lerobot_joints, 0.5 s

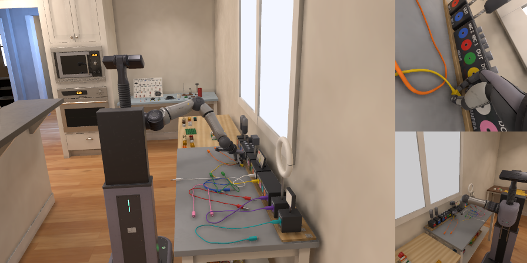R joints 124 58 -74 97 -48 53 42, 72 -660 814, -10 -20 -98, 61 -79 10, 3, tips 12 28 104, 13 50 105, 5 36 62, -8 34 55. Torso joints 748. Base. Camera -1713 -326 1582, 96 -4 -29, -5 -100 -4
{"j1.pos": 124.4, "j2.pos": 58.5, "j3.pos": -74.1, "j4.pos": 96.8, "j5.pos": -48.5, "j6.pos": 53.0, "j7.pos": 42.4, "grip.pos": 4, "thumb_x.pos": 12.4, "thumb_y.pos": 27.6, "thumb_z.pos": 104.1, "index_x.pos": 13.2, "index_y.pos": 49.8, "index_z.pos": 104.9, "middle_x.pos": 5.1, "middle_y.pos": 36.5, "middle_z.pos": 61.6, "ring_x.pos": -8.3, "ring_y.pos": 34.1, "ring_z.pos": 54.6, "t1.pos": 748.0, "forward.pos": 0.0, "left.pos": 0.0, "turn_left.pos": 0.0}

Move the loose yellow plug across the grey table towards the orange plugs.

{"j1.pos": 124.9, "j2.pos": 58.2, "j3.pos": -79.5, "j4.pos": 93.1, "j5.pos": -67.7, "j6.pos": 67.5, "j7.pos": 49.0, "grip.pos": 0, "thumb_x.pos": 13.5, "thumb_y.pos": 35.0, "thumb_z.pos": 101.8, "index_x.pos": 14.4, "index_y.pos": 43.1, "index_z.pos": 102.7, "middle_x.pos": 5.2, "middle_y.pos": 36.6, "middle_z.pos": 56.0, "ring_x.pos": -8.3, "ring_y.pos": 34.1, "ring_z.pos": 50.6, "t1.pos": 748.1, "forward.pos": -0.2, "left.pos": 0.0, "turn_left.pos": 0.0}
